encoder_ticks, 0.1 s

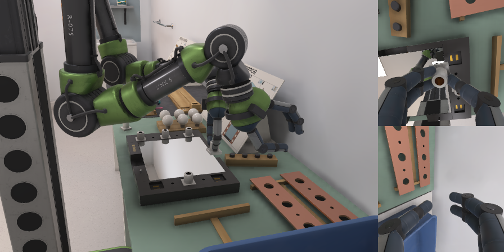R joints 30 -10 134 0 -107 -33, 464 -386 245, 82 -6 -58, 58 15 80, 27, tips 0 -23 145, 12 22 147, -12 22 146. L joints -42 11 97 34 -87 122, 396 -144 129, 0 2 -100, -24 -97 -2, 16, tips 0 17 145, 12 -16 147, -12 -16 146. Torso joints 687. Base. Camera 92 -910 505, 26 89 -37, 96 -27 3
2390,1933,3569,2049,836,1670,27,0,-23,145,12,22,147,-12,22,146,1569,2172,3147,2434,1057,3441,16,0,17,145,12,-16,147,-12,-16,146,687,0,0,2048

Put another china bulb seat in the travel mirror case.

2390,1933,3570,2049,836,1670,27,0,-23,145,12,21,147,-12,22,147,1543,2214,3020,2453,1114,3366,1,0,2,139,12,-2,142,-12,-5,142,687,0,0,2048
